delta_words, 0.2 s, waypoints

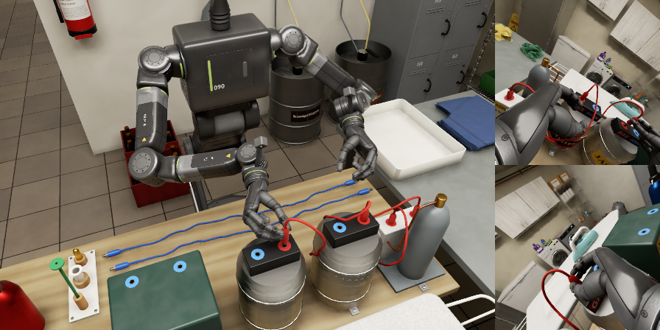R 53 682 543, 69 23 -69, -71 -1 -71, 11, tips 14 32 124, 24 58 126, 7 58 126, -10 43 56, -22 42 51. L 239 679 728, -58 36 -73, -79 0 62, 29, tips 15 -24 125, 23 -69 126, 6 -68 126, -10 -40 66, -21 -39 60. Base. Camera 1002, -2 67 75, 100 3 0

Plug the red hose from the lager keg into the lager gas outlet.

R left 1 down 1 near 1 tipaway 0 close 11t503517494i498490496m499492497r500500500l500500500 L right 0t500500500i500500500m500500500r500500500l500500500
